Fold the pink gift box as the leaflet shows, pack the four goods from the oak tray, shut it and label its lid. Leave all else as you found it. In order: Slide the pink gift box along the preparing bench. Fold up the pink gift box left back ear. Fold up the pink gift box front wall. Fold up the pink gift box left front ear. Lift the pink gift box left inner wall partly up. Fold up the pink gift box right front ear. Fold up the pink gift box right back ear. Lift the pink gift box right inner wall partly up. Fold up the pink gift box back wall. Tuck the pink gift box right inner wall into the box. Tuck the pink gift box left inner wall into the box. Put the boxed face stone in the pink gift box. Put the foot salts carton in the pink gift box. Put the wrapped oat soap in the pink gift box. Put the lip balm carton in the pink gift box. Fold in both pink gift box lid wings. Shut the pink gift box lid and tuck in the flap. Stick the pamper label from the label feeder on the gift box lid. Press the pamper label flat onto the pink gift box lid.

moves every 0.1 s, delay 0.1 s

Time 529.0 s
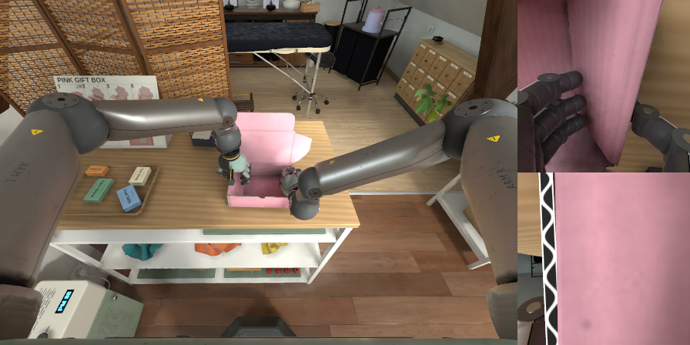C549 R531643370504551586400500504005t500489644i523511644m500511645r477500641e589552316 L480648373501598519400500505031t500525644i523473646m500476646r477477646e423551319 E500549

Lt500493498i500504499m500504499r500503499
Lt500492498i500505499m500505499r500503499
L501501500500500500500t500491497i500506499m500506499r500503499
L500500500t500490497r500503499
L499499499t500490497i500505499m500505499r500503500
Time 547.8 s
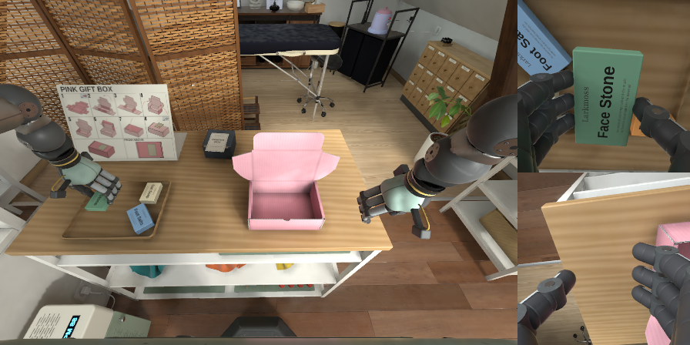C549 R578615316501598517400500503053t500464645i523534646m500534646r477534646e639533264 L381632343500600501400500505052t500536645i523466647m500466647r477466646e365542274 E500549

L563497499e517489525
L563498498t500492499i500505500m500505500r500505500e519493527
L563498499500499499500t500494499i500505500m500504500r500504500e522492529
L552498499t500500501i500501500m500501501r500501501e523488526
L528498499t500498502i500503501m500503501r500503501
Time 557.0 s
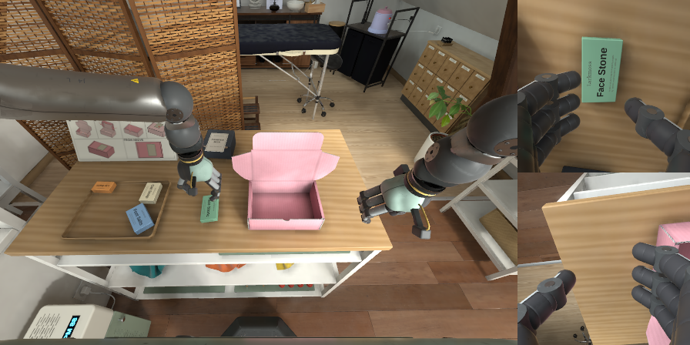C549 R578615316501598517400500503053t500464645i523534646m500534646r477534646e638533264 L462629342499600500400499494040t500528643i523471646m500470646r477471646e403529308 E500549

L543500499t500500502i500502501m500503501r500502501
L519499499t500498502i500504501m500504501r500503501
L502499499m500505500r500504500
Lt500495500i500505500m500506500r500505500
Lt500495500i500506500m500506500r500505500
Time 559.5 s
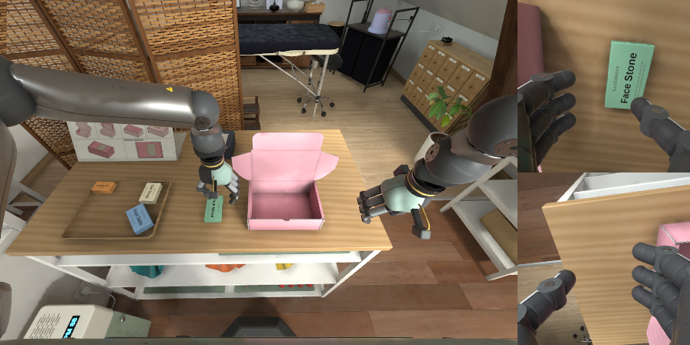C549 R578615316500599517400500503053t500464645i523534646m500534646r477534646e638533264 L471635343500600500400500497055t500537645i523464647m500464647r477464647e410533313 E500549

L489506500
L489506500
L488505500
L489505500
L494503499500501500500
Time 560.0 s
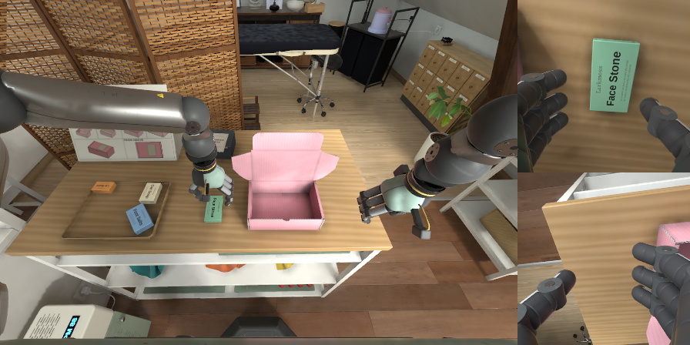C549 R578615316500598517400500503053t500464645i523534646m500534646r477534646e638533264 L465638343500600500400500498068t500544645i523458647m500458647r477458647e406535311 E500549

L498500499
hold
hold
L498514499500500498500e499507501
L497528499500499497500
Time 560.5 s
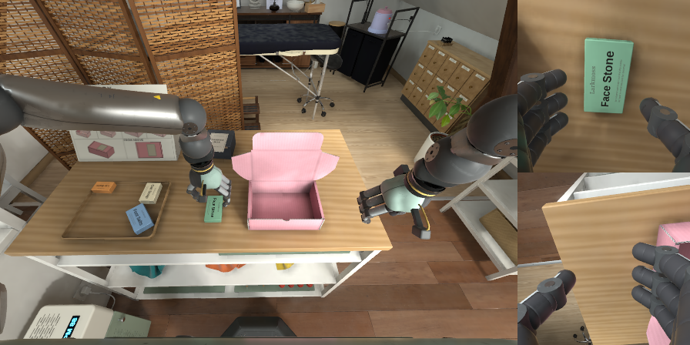C549 R578615316500598517400500503053t500464645i523534646m500534646r477534646e638533264 L464640344500600500400500499068t500544645i523458647m500458647r477458647e405535311 E500549

L497531498
L499525499500500499500
L499518499
L499512499
hold
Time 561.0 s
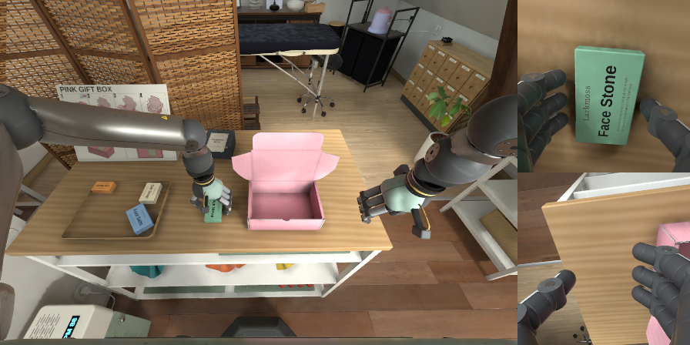C549 R578615316500599517400500503053t500464645i523534646m500534646r477534646e638533264 L463653343502600500400502498068t500544645i523458647m500458647r477458647e405543312 E500549

L500501498
hold
hold
L499500498500500499500t500498500i500501500m500501500r500502500
Lt500495500i500505500m500505500r500505500
L499499498
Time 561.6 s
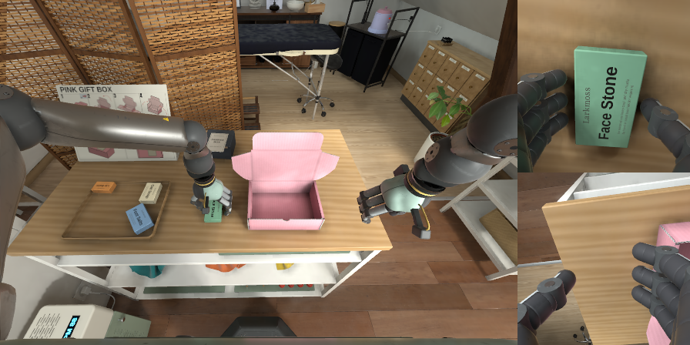C549 R578615316500599517400500503053t500464645i523534646m500534646r477534646e638533264 L463654344502600500400502498068t500544645i523458647m500458647r477459647e405544313 E500549

Li500505500m500505500r500505500
Lt500495500i500505500m500505500r500505500
Lt500495500i500505500m500505500r500505500
Lt500495500i500505500m500505500r500505500
Lt500495500i500506500m500505500r500505500
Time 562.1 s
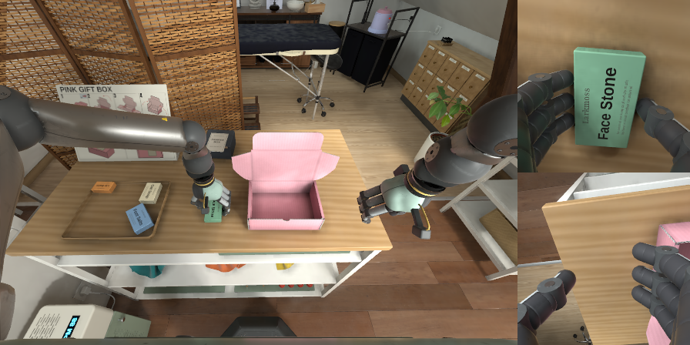C549 R578615316500599517400500503053t500464645i523534646m500534646r477534646e638533264 L463654343503600500400503498057t500539645i523465647m500465647r477465647e405544313 E500549

Lt500499500i500506500m500506500r500505500
Lt500496499i500502499m500502499r500501499
Lt500489498i500504499m500504499r500504499
Lt500482496i500506498m500506498r500506498
L499500499t500481496i500508498m500508498r500508498
L498500499i500509498m500509498r500509498
hold
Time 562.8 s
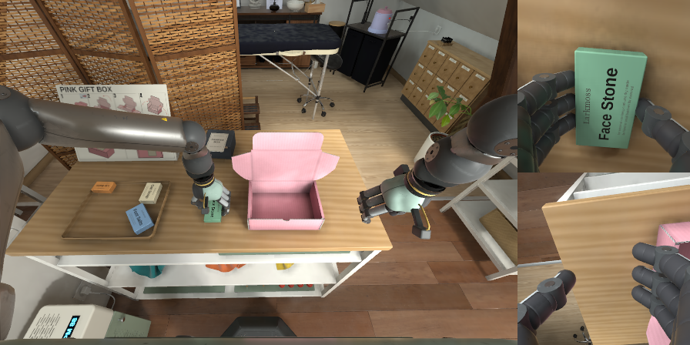C549 R578615316500599517400500503053t500464645i523534646m500534646r477534646e638533264 L463654343503600500400503498051t500537645i523468647m500468647r477468646e405544312 E500549

hold
hold
L499494499
L499487499
L499477500
L500472499e497482496
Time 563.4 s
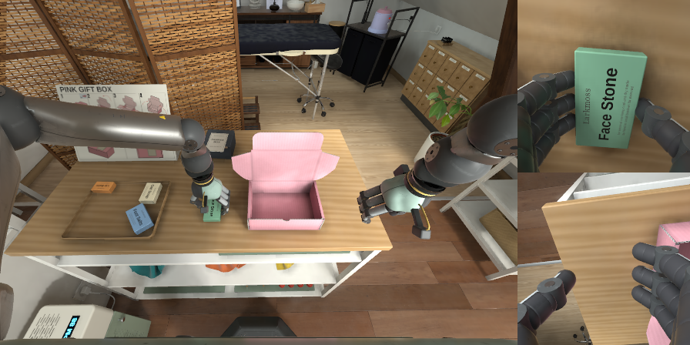C549 R578615316500599517400500503053t500464645i523534646m500534646r477534646e638533264 L463652343503600500400503498051t500537645i523468647m500468647r477468646e404543312 E500549

L500480499
hold
hold
hold
L504477499
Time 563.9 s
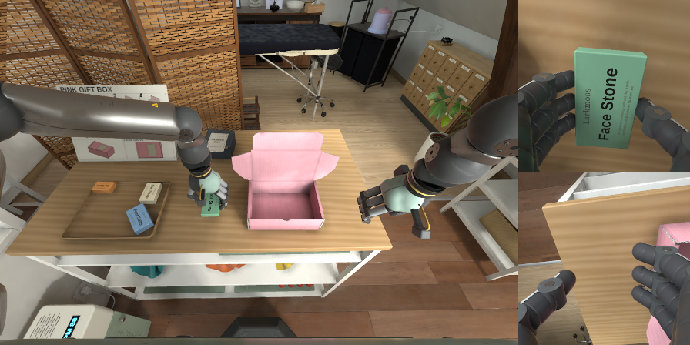C549 R578615316500598517400500503053t500464645i523534646m500534646r477534646e638533264 L462644343503600500400503498051t500537645i523468647m500468647r477468646e403538311 E500549

L511457498
L529460496
L547478495500501501500e538487513
L557490498e550493517
L560495500e554499516
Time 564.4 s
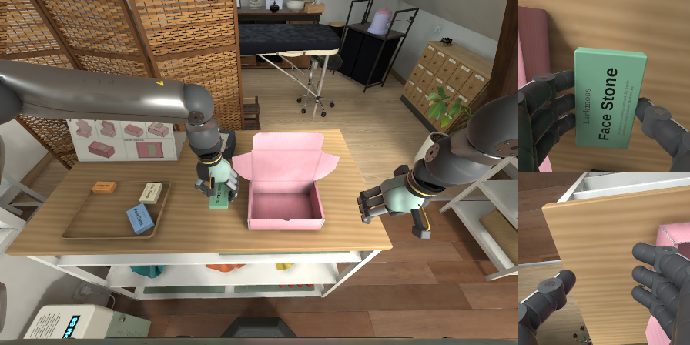C549 R578615316501598517400500503053t500464645i523534646m500534646r477534646e639533264 L475630343503600500400503499051t500537645i523468647m500468647r477468646e411530313 E500549

L558499501500500501500e555503513
L557500501e556504509
R498498498 L558500501500501500500
L558500501
L558500501501501500500
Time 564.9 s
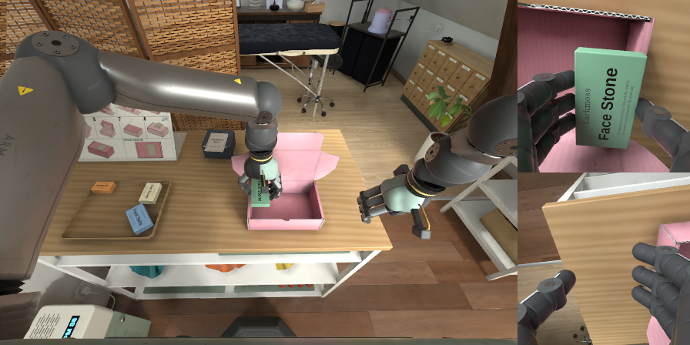C549 R578615316500598517400500503053t500464645i523534646m500534646r477534646e638533264 L506629343501600499400501499051t500537645i523468647m500468647r477468646e441531318 E500549

L555504501
L540517500
L522532500e532521496
L507539501
L500540500
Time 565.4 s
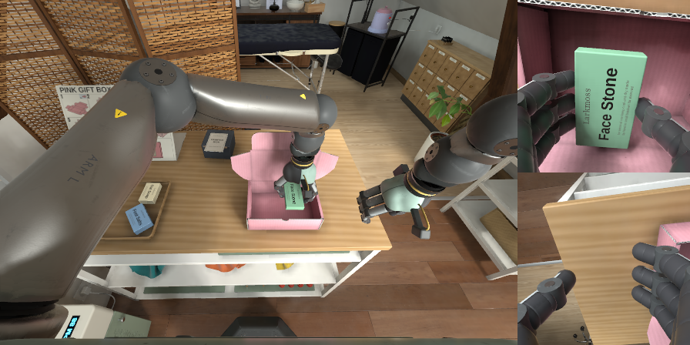C549 R578615316500598517400500503053t500464645i523534646m500534646r477534646e637532264 L530637343500600499400500500051t500537645i523468647m500468647r477468646e466539316 E500549

L498534499
L498525499
L499513498
hold
hold
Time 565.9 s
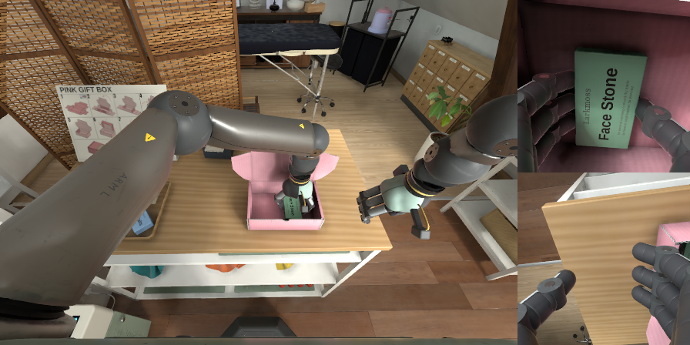C549 R578615316500599517400500503053t500464645i523534646m500534646r477534646e637533264 L531653344500600500400500500051t500537645i523468646m500468646r477468646e469549316 E500549

hold
Lt500487498i500507499m500507499r500507499
Lt500496500i500502500m500502500r500502500
Lt500501500i500499500m500499500r500499500
hold
Li500499500m500499500r500499500
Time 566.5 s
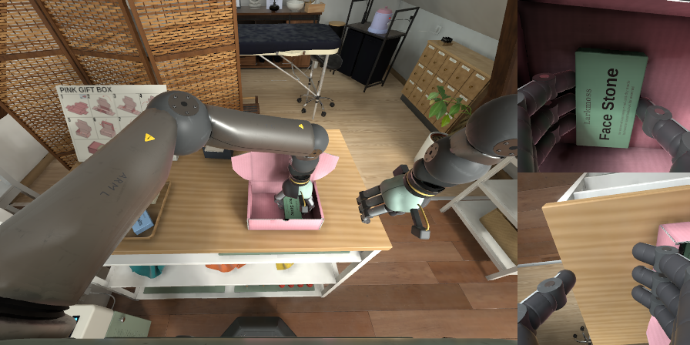C549 R578615316500599517400500503053t500464645i523534646m500534646r477534646e637533264 L531653344501600500400501500053t500539645i523468646m500468646r477467646e469549316 E500549

Lt500500499i500499500m500499500r500499500
Lt500502500i500496500m500496500r500497500
Lt500507500i500490500m500490500r500492500
Lt500508500i500487500m500488500r500491500
Lt500505500i500488500m500488500
Lt500501500i500491500m500491500
Lt500499500
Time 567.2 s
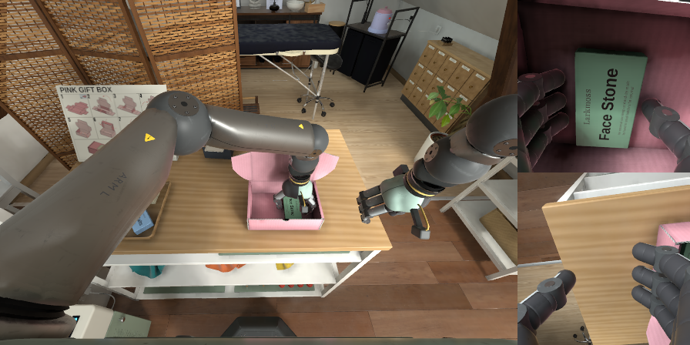C549 R578615316500598517400500503053t500464645i523534646m500534646r477534646e638533264 L531653344501600500400501500072t500546645i523455646m500455646r477458646e469549316 E500549

hold
Li500499500m500499500
L499496499i500501500m500501500
L499481499i500502500m500502500
L499463499i500504500m500504500
L499454499i500504500m500504500
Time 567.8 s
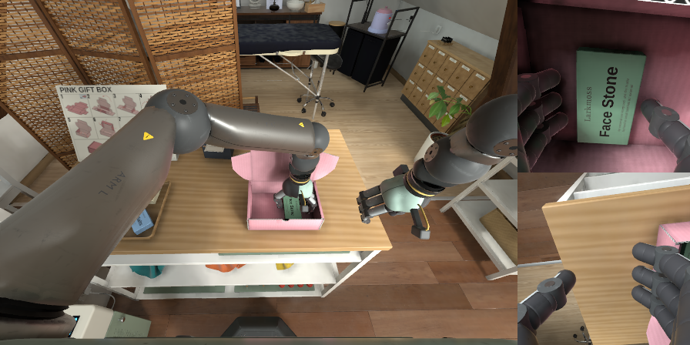C549 R578615316500599517400500503053t500464645i523534646m500534646r477534646e637533264 L531650344501600500400501500074t500545645i523453646m500453646r477458646e468547316 E500549

L496455498
L482464497500498501500i500502500m500502500e483475500
L464473496500495501500e466480504
L449485495499492500500e451487506
L439495494499491500500e445485503
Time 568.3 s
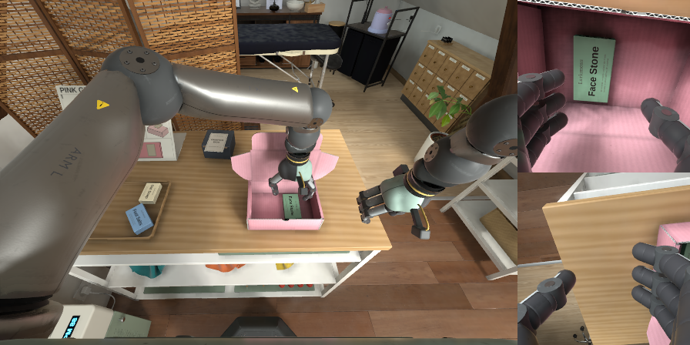C549 R578615316500598517400500503053t500464645i523534646m500534646r477534646e637533264 L524630343500600501400500497070t500545645i523457646m500457646r477458646e458534317 E500549

L436500494500491500500e444486499
L436499493500491500500e443492496
L437500493499491500500e443498493
L437500493499491500500e444499489
L437500494500491500500e447499485
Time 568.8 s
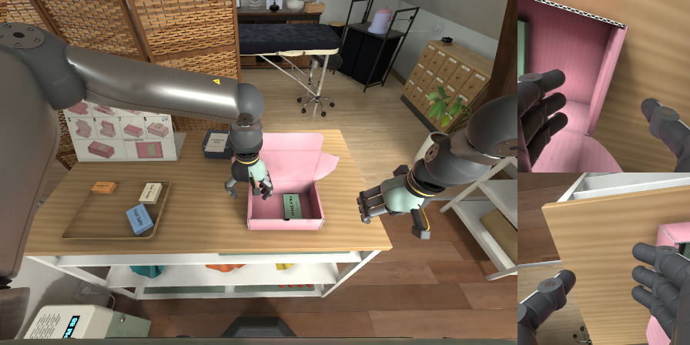C549 R578615316500599517400500503053t500464645i523534646m500534646r477534646e638533264 L491629341500600500402501480070t500545645i523457646m500457646r477458646e426528316 E500549

L437501494500490500500
L437504493499490500500
L437506494500491501500
L438507494500491501500e458505475
L438508494500491500500e458506471
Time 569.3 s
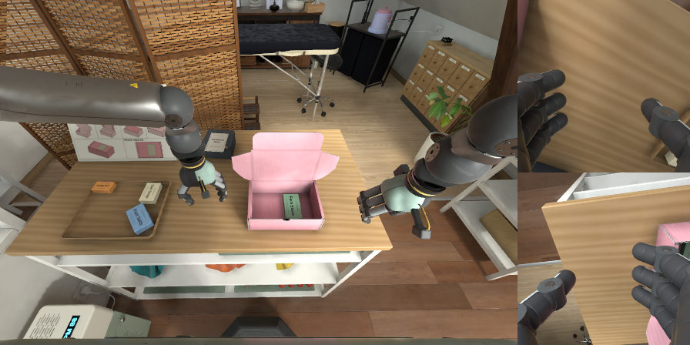C549 R578615316500598517400500503053t500464645i523534646m500534646r477534646e638533264 L458631338501600500407501463070t500545645i523457646m500457646r477458646e397530305 E500549

L437508493500491500500
L437509493500491500500
L438508494500491501500
L438508494500491501500
L438508494500491500500
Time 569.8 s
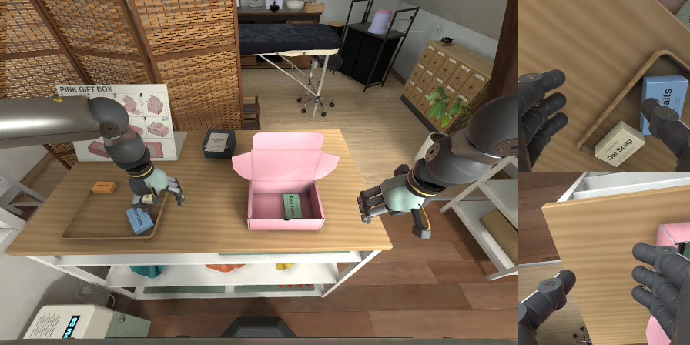C549 R578615316500598517400500503053t500464645i523534646m500534646r477534646e638533264 L424635336501600500415501448070t500545645i523457646m500457646r477458646e375535288 E500549

L443508494500491500500
L465505496
L489501498500498501500
hold
hold
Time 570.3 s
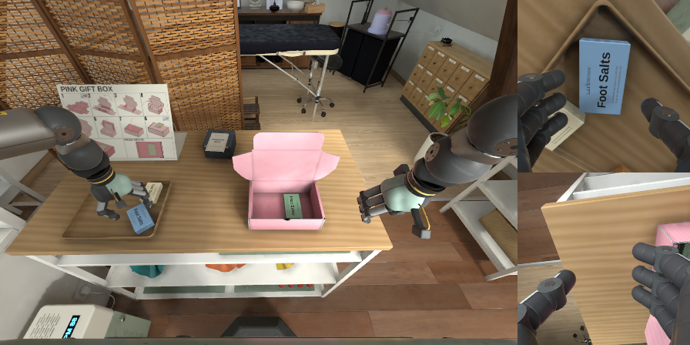C549 R579614316501598517400500503053t500464645i523534646m500534646r477534646e639533264 L402639334501600500421501438070t500545645i523457646m500457646r477458646e366540275 E500549

L501499499
hold
hold
L501498499
hold
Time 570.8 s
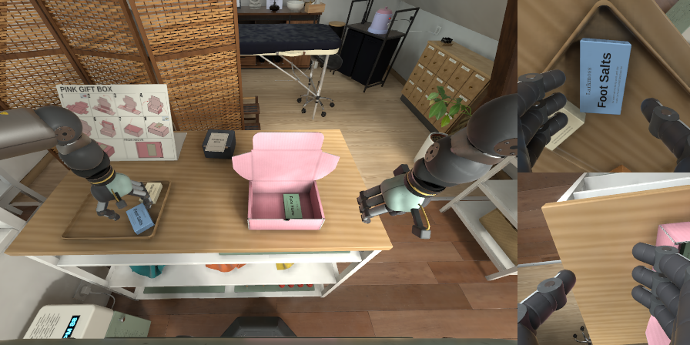C549 R578615316501598517400500503053t500464645i523534646m500534646r477534646e638533264 L402639334500600500422500438070t500545645i523457646m500457646r477458646e366540275 E500549

L501499499
hold
hold
L501513498
L502526498
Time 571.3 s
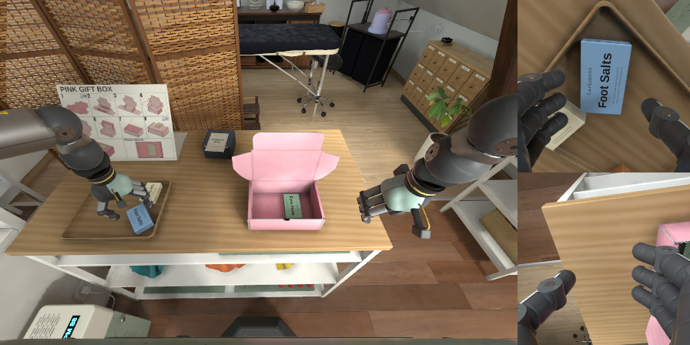C549 R578615316501598517400500503053t500464645i523534646m500534646r477534646e638533264 L402639334500600500422500438070t500545645i523457646m500457646r477458646e366540275 E500549

L501528499
L500523500
L500517499
L500510498
L500504498
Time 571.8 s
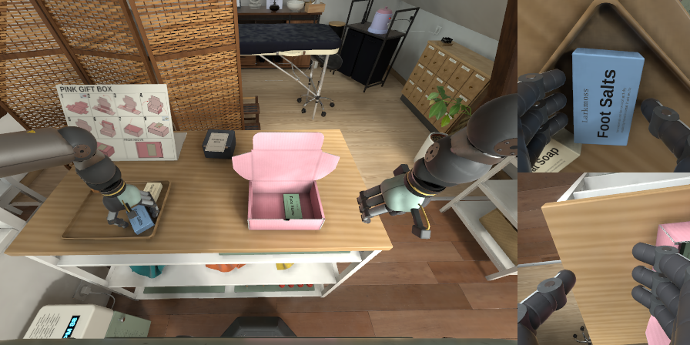C549 R578615316501599517400500503053t500464645i523534646m500534646r477534646e638533264 L402652334500600500422500438070t500545645i523457646m500457646r477458646e367545278 E500549

hold
L501499500
hold
Lt500498500i500502500m500502500r500502500
Lt500495500i500505500m500505500r500505500
Lm500505500
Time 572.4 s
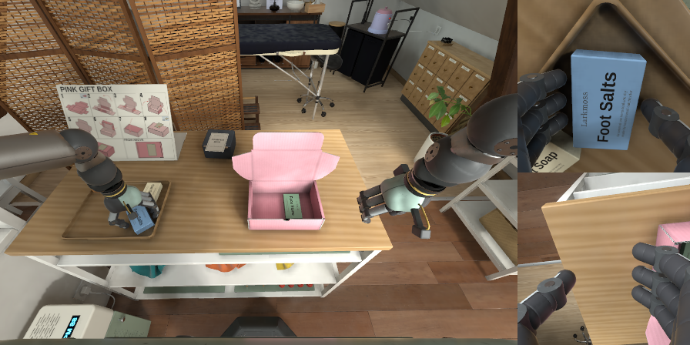C549 R578615316501598517400500503053t500464645i523534646m500534646r477534646e638533264 L402653334500600500422500438070t500545645i523458646m500457646r477458646e367546279 E500549

Lt500495500i500505500m500505500r500505500
Lt500495500i500505500m500505500r500505500
Lt500495500i500505500m500505500r500505500
Lt500495500i500505500m500505500r500505500
Lt500495500i500505500m500505500r500505500
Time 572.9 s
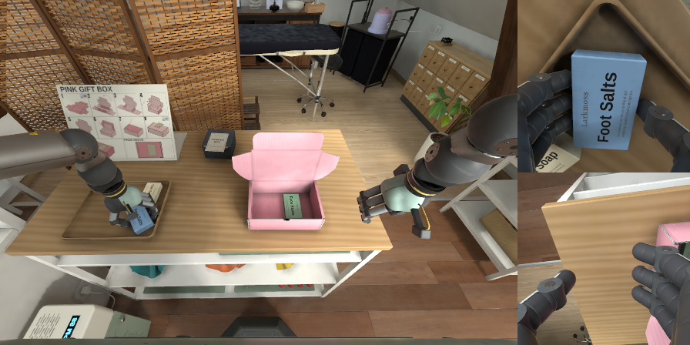C549 R578615316501599517400500503053t500464645i523534646m500534646r477534646e638533264 L402653334500600500422500438056t500538645i523465646m500464646r477465646e367546279 E500549

Lt500501500i500499500m500505500r500500501
Lt500496500i500501500m500501500r500501500
Lt500490498i500504499m500503499r500504499
Lt500483497i500508499m500506499r500508499
Lt500483496i500509498m500508498r500508498
Lt500483497i500510499m500509499r500509499
Lr500510498
Lm500509499
Lt500483496
hold
L500498499
L500491499
L500482499
L500471499
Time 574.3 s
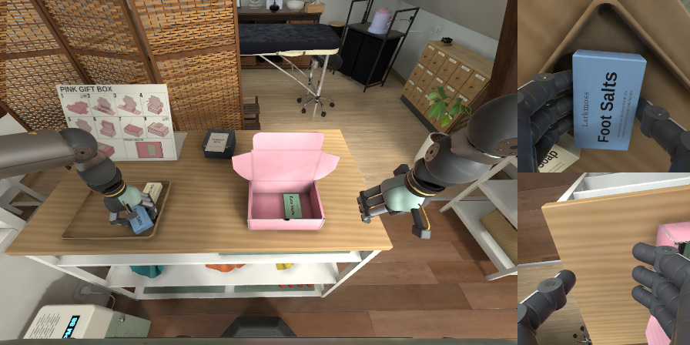C549 R578615316501599517400500503053t500464645i523534646m500534646r477534646e638533264 L402651334500600500422500438050t500535645i523468647m500467647r477467646e367545278 E500549

L500467498
L501477498
hold
L500499499
hold
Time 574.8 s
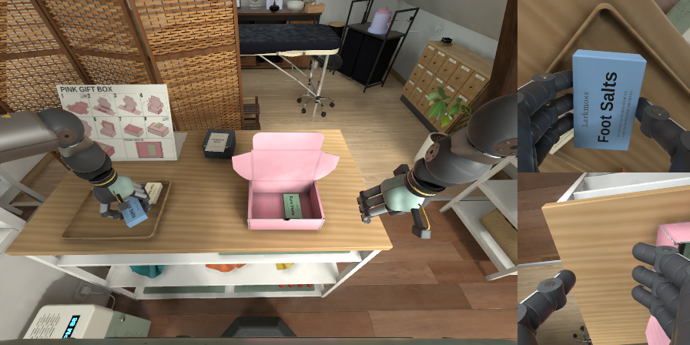C549 R578615316501598517400500503053t500464645i523534646m500534646r477534646e638533264 L402640334500600500422500438050t500535645i523468647m500467647r477467646e365542275 E500549

hold
hold
L512483500500502500500
L525469502500504500500
L541473504500507500500
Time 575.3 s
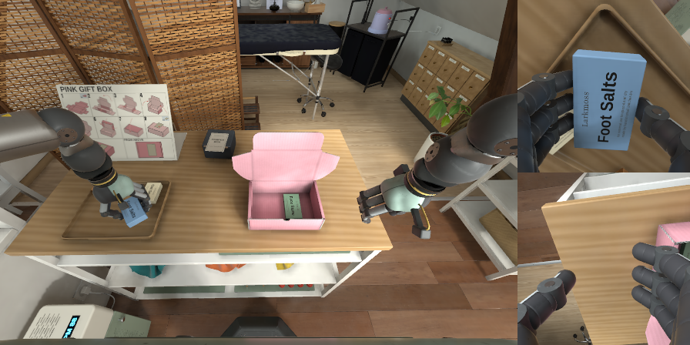C549 R578614316501598517400500503053t500464645i523534646m500534646r477534646e639533264 L406636334500600500420500440050t500535645i523468647m500467647r477467646e367539277 E500549

L552488504500509500500
L558496505500510501500
L559497505500511500500e532489537
L559496505500511500500e538481536
L557496504500510500500e542482534
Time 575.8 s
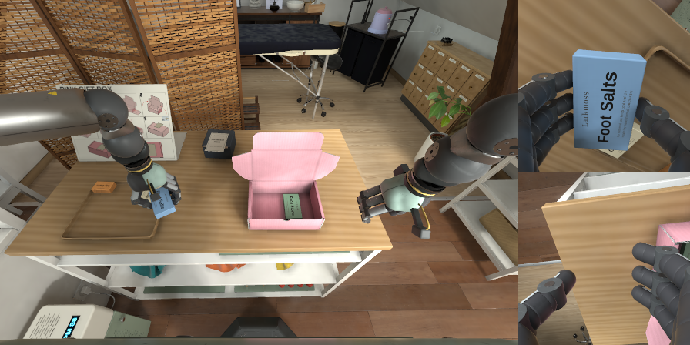C549 R578615316501599517400500503053t500464645i523534646m500534646r477534646e638533264 L431631336500600500412500453050t500535645i523468647m500467647r477467646e378535291 E500549

L558496504500510499500e544488532
L557496504500510499500e543494529
L557497505500510500500e546497528
L558497505500511500500e548497525
L557498505500510499500e549499521
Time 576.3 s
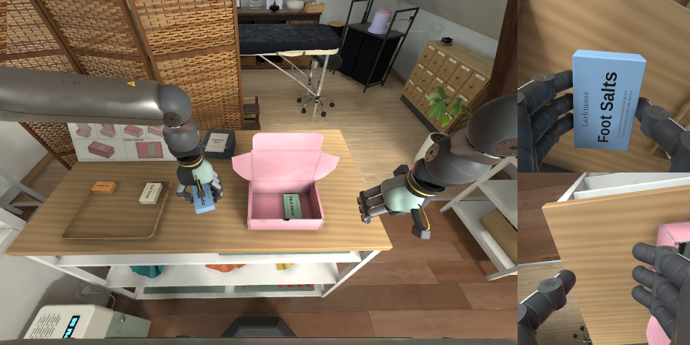C549 R578615316501598517400500503053t500464645i523534646m500534646r477534646e638533264 L462630339499600500404499470050t500535645i523468647m500467647r477467646e402529308 E500549

L558499505501510499500
L557500505501510500500
L557500505500511500500
L557501504500511499500i500510498m500509498r500509499e555503508
L553504504501509499500e552504504
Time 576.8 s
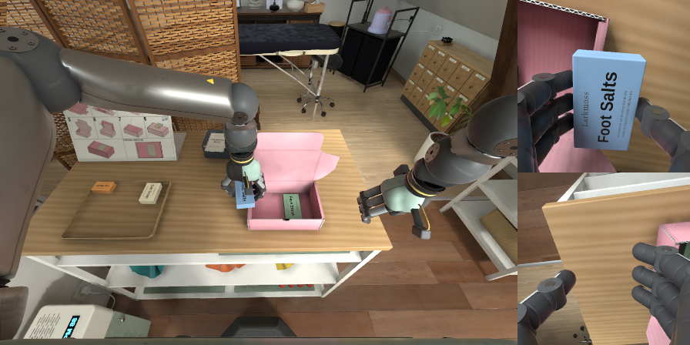C549 R578615316501598517400500503053t500464645i523534646m500534646r477534646e638533264 L494630342499600499401499490050t500535645i523468647m500467647r477467646e430530317 E500549

L538517503501507499500
L521532501500504499500
L507540500
L500540500501501500500
L499533499
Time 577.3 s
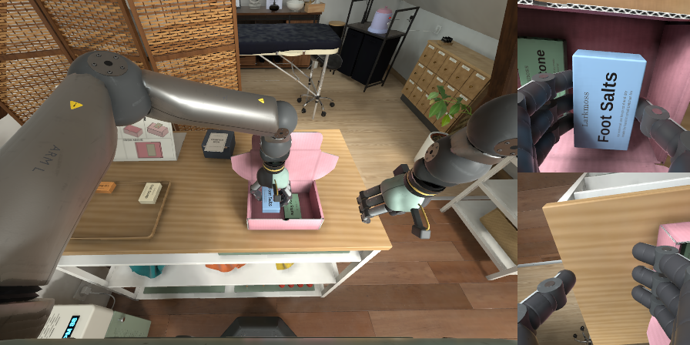C549 R578615316500598517400500503053t500464645i523534646m500534646r477534646e637532264 L512644343500600499400500501050t500535645i523468647m500468647r477467647e449541320 E500549

L499524498
L499512499
hold
hold
hold
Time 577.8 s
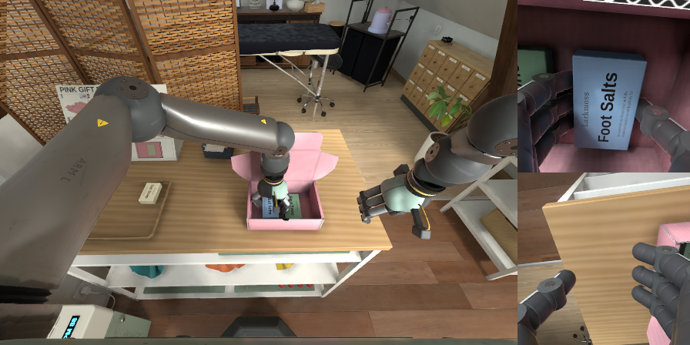C549 R578615316500598517400500503053t500464645i523534646m500534646r477534646e638533264 L512653343500600500400500501050t500535645i523468647m500468646r477468647e450545320 E500549

Lt500487498i500507499m500507499r500506499
Lt500496500i500502500m500502500r500502500
Lt500501500i500499500m500499500r500499500
hold
Li500499500m500499500r500499500
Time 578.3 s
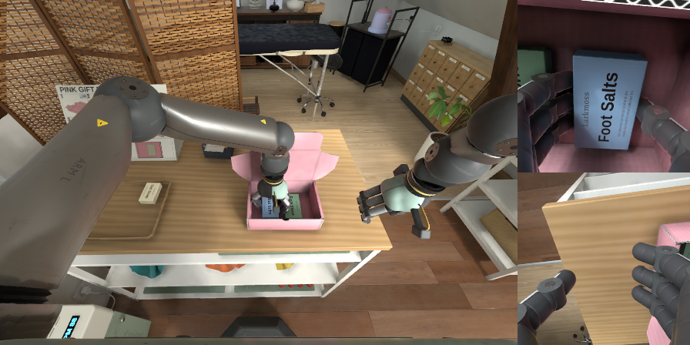C549 R578615316500599517400500503053t500464645i523534646m500534646r477534646e638533264 L512653343500600500400500501053t500537645i523466647m500466647r477466647e450545320 E500549

Lt500501500i500499500m500499500r500499500
Lt500503500i500497500m500497500r500497500
Lt500507500i500491500m500492500r500491500
Lt500508500i500490500m500490500r500490500
Lt500508500i500491500m500492500r500491500
Lt500507499i500493499m500498500r500493499
Lr500496499
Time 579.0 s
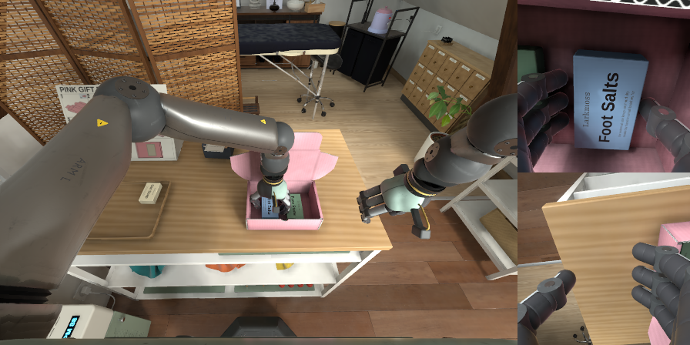C549 R578615316500598517400500503053t500464645i523534646m500534646r477534646e638532264 L512653343500600500400500501068t500544645i523458647m500458647r477458647e450545320 E500549

Lt500499500i500501500r500500499
Lt500490499i500506500m500504500r500506500
Lt500483498i500510500m500507499r500510500
Lt500481498i500510500m500508499r500510500
Lt500503500i500499500m500498500r500499500
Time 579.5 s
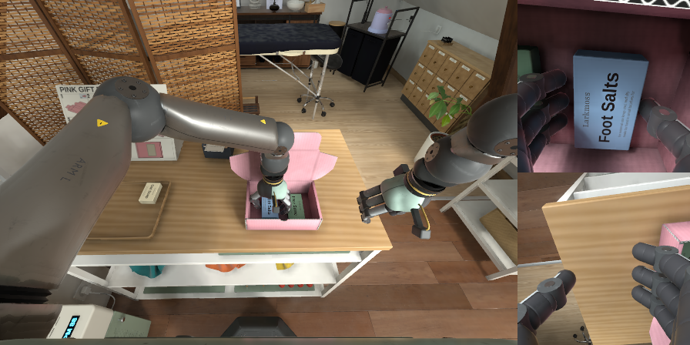C549 R578615316500598517400500503053t500464645i523534646m500534646r477534646e638533264 L512653343500600500400500501061t500540644i523460646m500461646r477459646e450545320 E500549

Lt500510502m500495501
L499497499t500512501i500495500m500495500
L499482499t500506500m500498500
L499465499t500502500
L499456499t500499500
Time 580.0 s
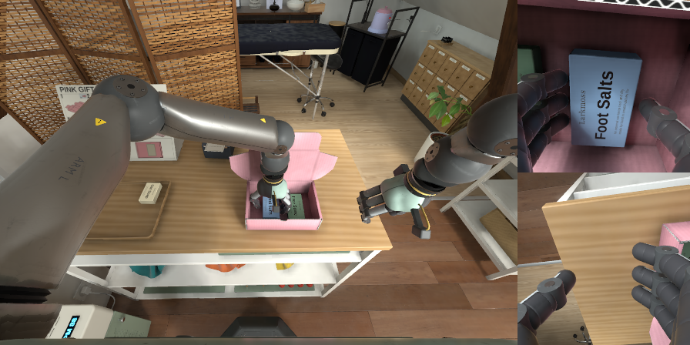C549 R578615316500599517400500503053t500464645i523534646m500534646r477534646e638532264 L512650343500600500400500501067t500544645i523459646m500459646r477459646e450544320 E500549

L496457498t500499500
L485463497
L470472498
L453484498
L443495497e451493494
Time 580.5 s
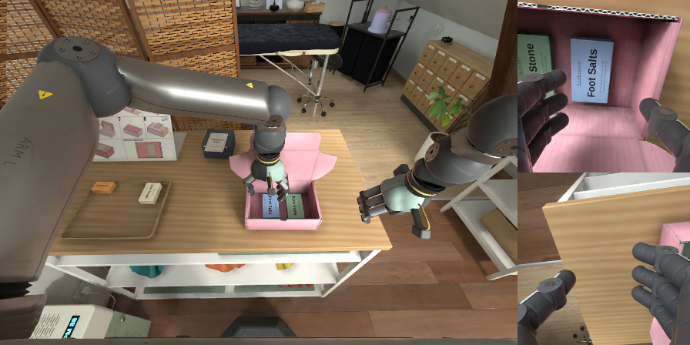C549 R578615316500598517400500503053t500464645i523534646m500534646r477534646e637533264 L505630343500600501400500501067t500543645i523458646m500459646r477459646e440531318 E500549

L439499496499500500500e449495491
L439500496e449495487
L439501498
L440502501
L441504506
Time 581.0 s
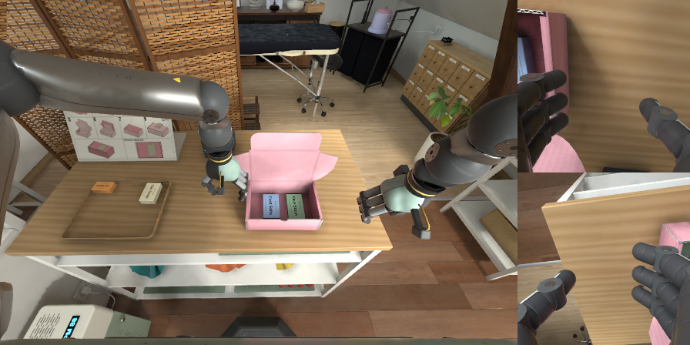C549 R578615316500599517400500503053t500464645i523534646m500534646r477534646e638533264 L474629342500600500400500501067t500543645i523458646m500459646r477459646e412529312 E500549

L441507511
L440508513e469504483
L442507514e473503483
L442507513500501500500e476505484
L442507513e480505486
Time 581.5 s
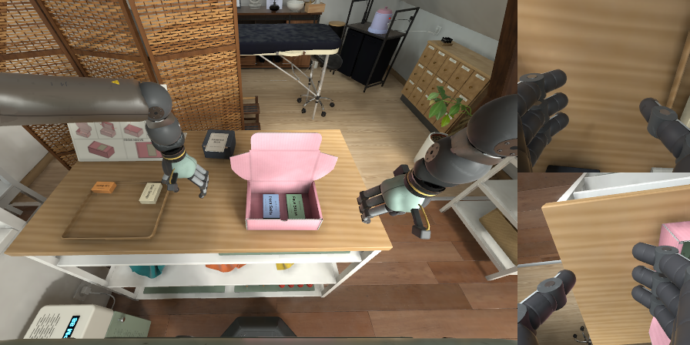C549 R578615316500599517400500503053t500464645i523534646m500534646r477534646e638533264 L439633349500600500400500502067t500543645i523458646m500459646r477459646e390532301 E500549

L442507514
L443508514
L442508513e486514491
L447507512e489513493
L466504507e495510498
